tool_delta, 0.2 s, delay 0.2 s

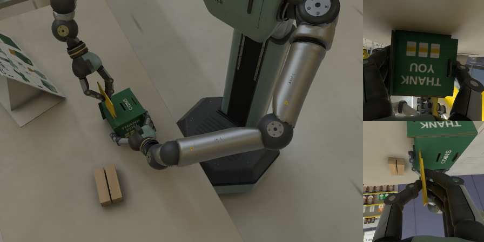R -243 1011 727, 43 76 -49, 80 -6 60, 0, tips 0 -9 145, 23 7 146, 0 6 146, -23 5 146. L -172 1140 686, -48 49 73, -83 1 -55, 109, tips 0 63 146, 23 -58 146, 0 -63 147, -23 -67 148. Camera 1198, 0 85 53, 100 0 0

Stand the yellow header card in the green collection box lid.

R515498526500506501501t500526484i500486493m500481490r500484492 L503499502500500500485t500485502i500510501m500513502r500500500
